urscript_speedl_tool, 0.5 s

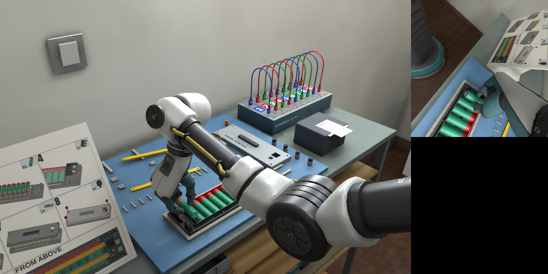R -53 530 589, 27 94 21, -73 34 -59, 5, tips 15 33 124, 16 60 125, 7 45 63, -10 42 56, -22 42 51. Base. Camera 595, -1 51 86, 100 1 0

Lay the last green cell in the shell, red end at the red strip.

speedl(in_tool([0.009, 0.008, 0.018, 0.01, 0.03, 0.06]), a=5)
rq_move(255)
set_thumb([0.000, 0.000, 0.000])
set_index([0.000, 0.000, 0.000])
set_middle([0.000, 0.000, 0.000])
set_ring([0.000, 0.000, 0.000])
set_little([0.000, 0.000, 0.000])
set_base([0.000, 0.000, 0.000])
